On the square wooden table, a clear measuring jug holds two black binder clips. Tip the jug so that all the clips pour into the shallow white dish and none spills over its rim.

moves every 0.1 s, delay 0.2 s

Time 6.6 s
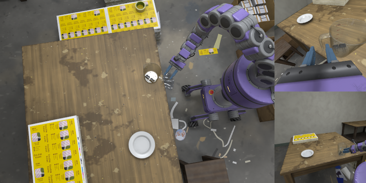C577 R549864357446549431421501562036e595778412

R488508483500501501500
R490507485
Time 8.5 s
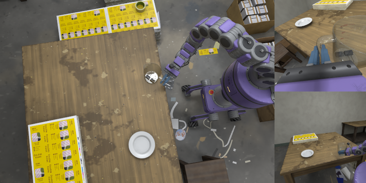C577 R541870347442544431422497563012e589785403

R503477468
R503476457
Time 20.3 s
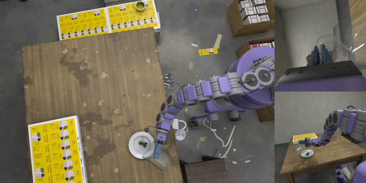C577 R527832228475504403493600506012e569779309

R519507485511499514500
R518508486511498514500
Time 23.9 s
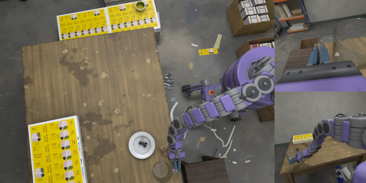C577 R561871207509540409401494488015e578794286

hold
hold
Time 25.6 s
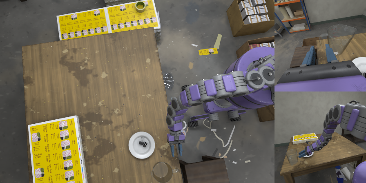C577 R559855233509540409401495487036e571775310

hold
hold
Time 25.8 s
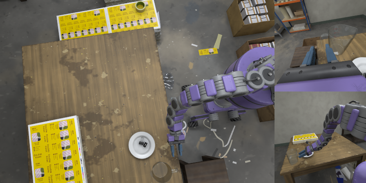C577 R559855233510540409401495487036e571775310

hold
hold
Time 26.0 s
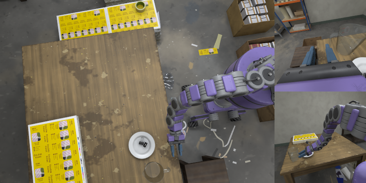C577 R559855233510540409401495487036e571776310

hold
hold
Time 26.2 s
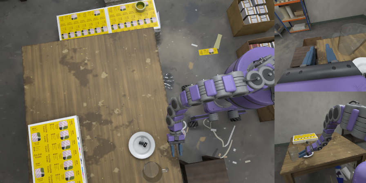C577 R559855233510540409401495487036e571776310

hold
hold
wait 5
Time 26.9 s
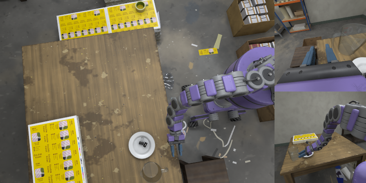C577 R559855233510540409401495487036e571776310

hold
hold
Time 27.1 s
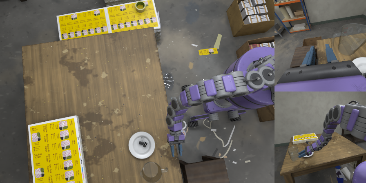C577 R559855233510540409401495487036e571776310

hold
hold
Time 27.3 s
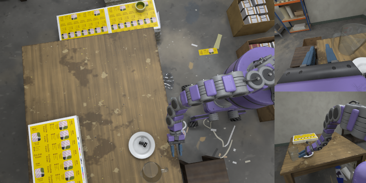C577 R559855233510540409401495487036e571776310

hold
hold
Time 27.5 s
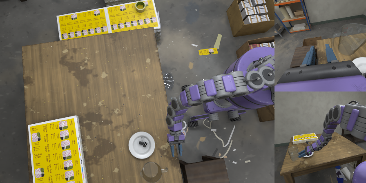C577 R559855233510540409401495487036e571776310

done
